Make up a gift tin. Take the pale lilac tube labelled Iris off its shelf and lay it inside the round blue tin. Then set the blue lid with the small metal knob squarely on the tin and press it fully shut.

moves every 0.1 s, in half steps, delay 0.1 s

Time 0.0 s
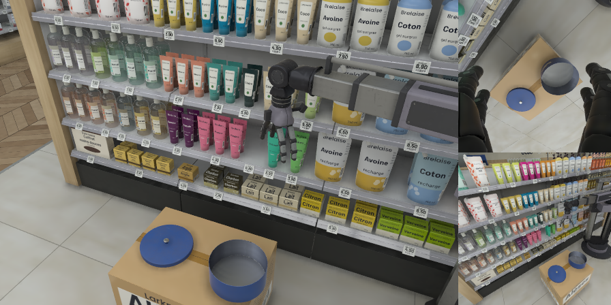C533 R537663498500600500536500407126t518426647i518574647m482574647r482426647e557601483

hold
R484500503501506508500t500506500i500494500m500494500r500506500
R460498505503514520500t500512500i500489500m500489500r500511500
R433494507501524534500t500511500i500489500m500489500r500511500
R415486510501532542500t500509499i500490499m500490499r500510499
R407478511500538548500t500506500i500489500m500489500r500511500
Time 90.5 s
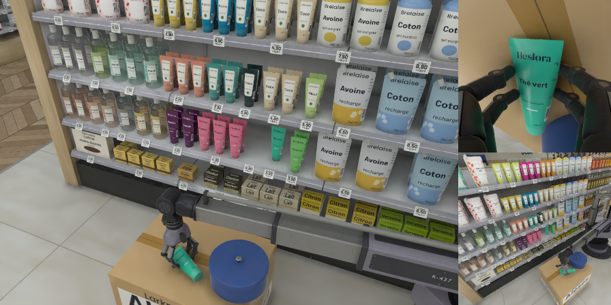C533 R455764469510599488576500565056t518464646i518536646m482536646r482465646e472703468

Rt500500499i500504501m500502500r500500499
Rt500504500i500499501m500498500r500505500
R500500498i500495501m500497500r500502500
R509500491t500505500i500494500m500495500r500505500
R517500483i500495500m500495500r500505500
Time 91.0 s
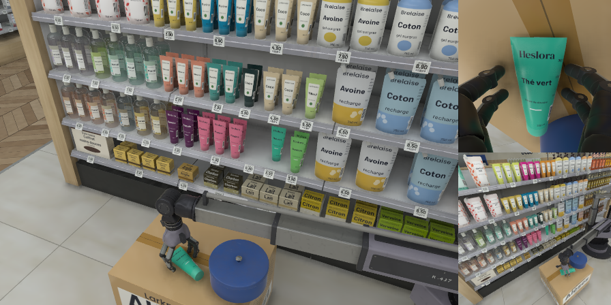C533 R455764469510599489575500566074t518455647i518545646m482545646r482454647e472703468

R526500476t500505500i500496500m500495500r500505500
R530500470t500502500i500496500r500503500
R533500466t500508499i500487499m500488499r500512499
R533500466500502500500t500502500i500498500m500498500r500503500
R526500474t500499500i500503500m500502500r500499500
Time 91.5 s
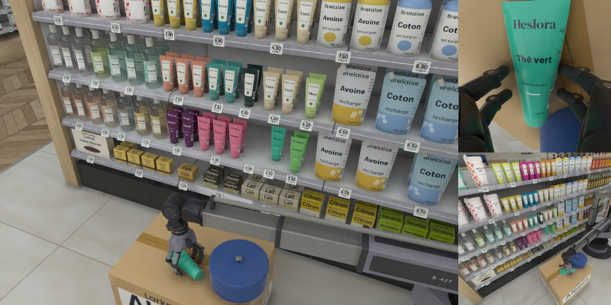C533 R461764462510599489575500566058t518462646i518536646m482537646r482461646e479703462

R520500479i500506501
hold
Rr500499500
R500500500
hold
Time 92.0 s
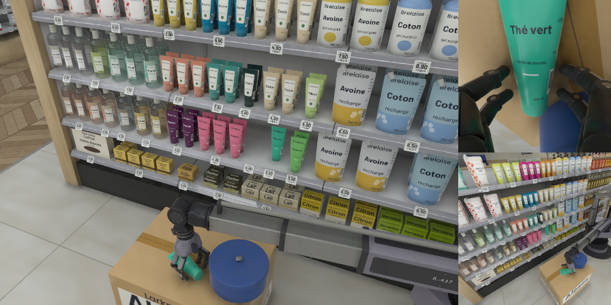C533 R465764458510599489576500565062t518461646i518539647m482539646r482461646e483703458

Rt500503500i500497500m500497500r500503500
Rt500505500i500495499m500495500r500505500
Ri500495499
Rt500505500i500495500m500495500r500505500
Rt500504500i500496500m500495500r500505500
Rt500504500i500496500m500495500r500505500
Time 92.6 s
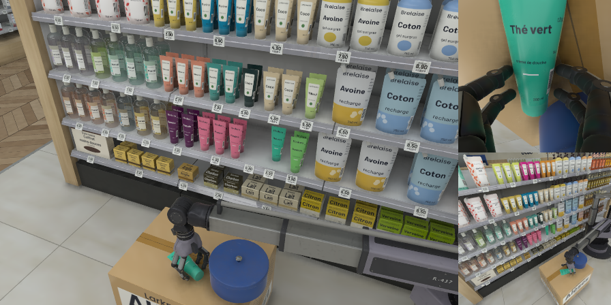C533 R465764458510599489576500565052t518466646i518534646m482534646r482466646e483703458

Rt500499500i500496500m500495500r500505500
Rt500499500i500496500m500495500r500505500
Ri500496500m500495500r500505500
Ri500501500m500495500r500500501
Rt500504500i500494499m500494499r500507499
Rt500514497i500481495m500481494r500520494
Rt500522494i500470489m500470488r500531488
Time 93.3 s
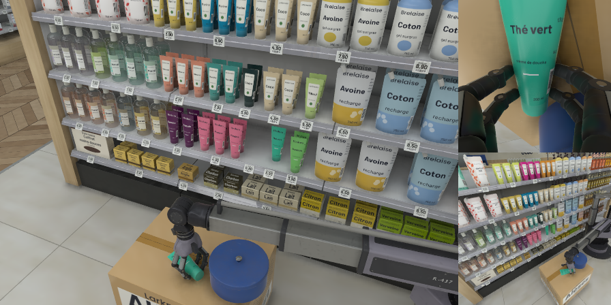C533 R465764458510599489576500565045t518468646i518529646m482527647r482471647e483703458

Rt500522493i500468488m500468486r500533486
hold
Ri500470488
Rm500469487
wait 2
R500494500
R500482500e500482500
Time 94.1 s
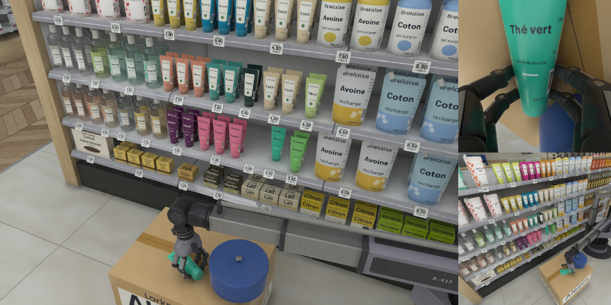C533 R465764458510599489576500565040t518470646i518526646m482525646r482473646e483703458

R500468500e500468500
R500462500e500462500
R500468500e500470500
R500484500
hold
